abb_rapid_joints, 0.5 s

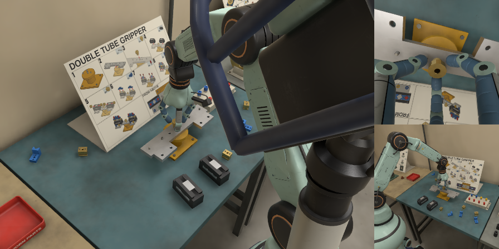R joints 24 28 99 4 47 -99, 451 -207 99, -1 0 -100, 30 95 0, 33, tips 0 -25 147, 22 13 147, -21 12 147. Torso joints 273. Base. Camera -33 484 889, 39 -61 -69, -79 -60 8
MoveAbsJ [24.0,27.9,98.7,4.2,46.7,-99.2], vmax, fine, tool0;
g_MoveTo 33.4;
Set_thumb [0.0,-24.8,146.6];
Set_index [21.5,12.6,146.7];
Set_middle [-21.1,12.2,146.5];
Set_torso [273.3];
Set_base [0.0,0.0,0.0];

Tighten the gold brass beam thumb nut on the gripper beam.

MoveAbsJ [23.8,27.8,98.7,3.7,46.6,-159.1], vmax, fine, tool0;
g_MoveTo 33.1;
Set_index [21.6,12.7,146.7];
Set_middle [-21.2,12.3,146.4];
Set_base [-0.1,-0.1,0.0];
